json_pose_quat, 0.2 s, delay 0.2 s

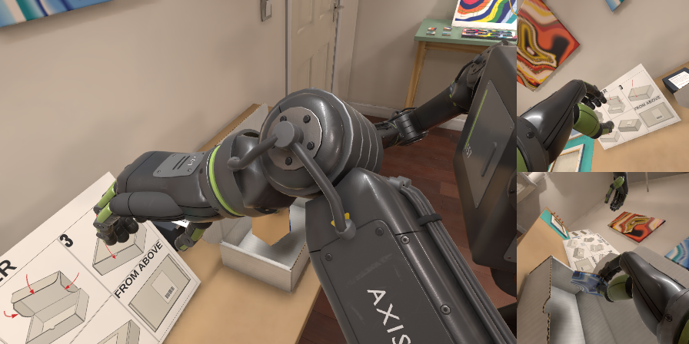R 430 24 131, 53 47 -70, 28 69 67, 1, tips 15 39 124, 23 56 125, 6 56 125, -10 43 56, -22 42 51. L 470 327 353, 38 0 -93, -93 1 -38, 40, tips 15 -19 124, 21 -74 125, 4 -75 126, -12 -75 122, -28 -77 109. Base. Camera 273 529 614, 29 -75 -60, -94 -33 -5
{"right": {"position": [0.430, 0.024, 0.131], "rotation": [0.216, 0.232, 0.893, 0.319], "gripper": 0.001, "thumb": [0.015, 0.039, 0.124], "index": [0.023, 0.056, 0.125], "middle": [0.006, 0.056, 0.125], "ring": [-0.010, 0.043, 0.056], "little": [-0.022, 0.042, 0.051]}, "left": {"position": [0.470, 0.327, 0.353], "rotation": [0.136, -0.690, 0.697, -0.137], "gripper": 0.040, "thumb": [0.015, -0.019, 0.124], "index": [0.021, -0.074, 0.125], "middle": [0.004, -0.075, 0.126], "ring": [-0.012, -0.075, 0.122], "little": [-0.028, -0.077, 0.109]}, "base": [0.000, 0.000, 0.000]}

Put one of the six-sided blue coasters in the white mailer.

{"right": {"position": [0.433, 0.028, 0.080], "gripper": 0.000, "thumb": [0.017, 0.060, 0.115], "index": [0.021, 0.045, 0.121], "middle": [0.005, 0.045, 0.119], "ring": [-0.011, 0.042, 0.056], "little": [-0.022, 0.042, 0.052]}, "left": {"gripper": 0.041, "thumb": [0.015, -0.019, 0.125], "index": [0.021, -0.075, 0.126], "middle": [0.004, -0.075, 0.125], "little": [-0.027, -0.077, 0.109]}}
